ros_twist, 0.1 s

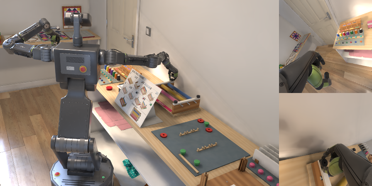R 428 -709 927, 0 0 -100, -25 -97 0, 9, tips 5 29 124, 24 61 125, 7 45 69, -10 42 62, -22 41 56. L 400 267 1168, 0 -1 -100, -96 27 0, 16, tips 17 -26 107, 17 -69 108, 6 -44 74, -10 -40 66, -22 -39 60. Base. Camera -1781 -431 1857, 90 0 -44, 3 -100 6

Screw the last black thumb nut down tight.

right_twist: {linear: {x: 0.000, y: 0.000, z: 0.000}, angular: {x: 0.00, y: 0.00, z: 0.00}}
right_gripper: {position: 0.000}
right_thumb: {thumb_x: 0.016, thumb_y: -0.003, thumb_z: -0.008}
right_index: {index_x: -0.023, index_y: 0.005, index_z: -0.009}
right_middle: {middle_x: 0.000, middle_y: 0.000, middle_z: 0.000}
right_ring: {ring_x: 0.000, ring_y: 0.000, ring_z: 0.000}
right_little: {little_x: 0.000, little_y: 0.000, little_z: 0.000}
left_twist: {linear: {x: 0.000, y: 0.000, z: 0.000}, angular: {x: 0.00, y: 0.00, z: 0.00}}
left_gripper: {position: 0.016}
left_thumb: {thumb_x: 0.000, thumb_y: 0.000, thumb_z: 0.000}
left_index: {index_x: 0.000, index_y: 0.000, index_z: 0.000}
left_middle: {middle_x: 0.000, middle_y: 0.000, middle_z: 0.000}
left_ring: {ring_x: 0.000, ring_y: 0.000, ring_z: 0.000}
left_little: {little_x: 0.000, little_y: 0.000, little_z: 0.000}
cmd_vel: {linear: {x: 0.000, y: 0.000}, angular: {z: 0.00}}
